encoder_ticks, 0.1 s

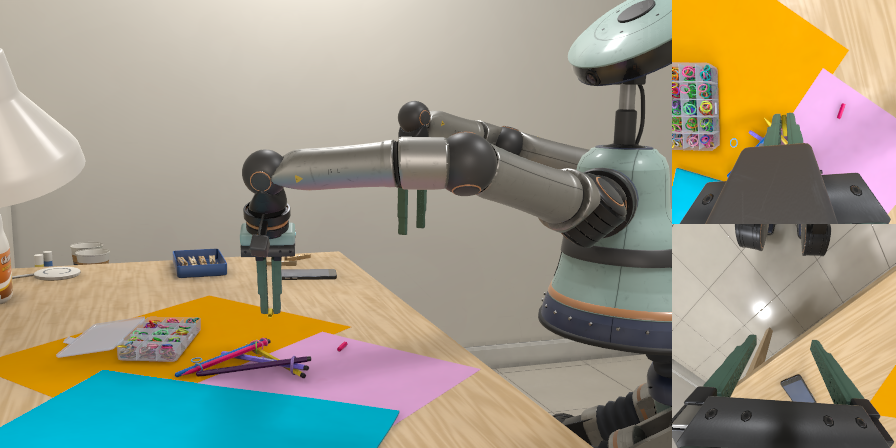R joints 102 2 -80 69 -82 104 -111, 453 29 124, 0 0 -100, 0 100 0, 80. L joints -45 118 26 55 136 -82 -80, 462 543 74, 15 -26 -95, -85 -53 1, 8. Torso joints 131. Camera -229 1531 417, 49 -85 -17, -87 -50 0
3209,2070,1135,2838,1114,3227,791,80,1540,3391,2348,2670,3595,1118,1141,8,131

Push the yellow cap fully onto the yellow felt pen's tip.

3209,2070,1135,2838,1115,3227,790,80,1508,3411,2350,2655,3615,1166,1240,0,131
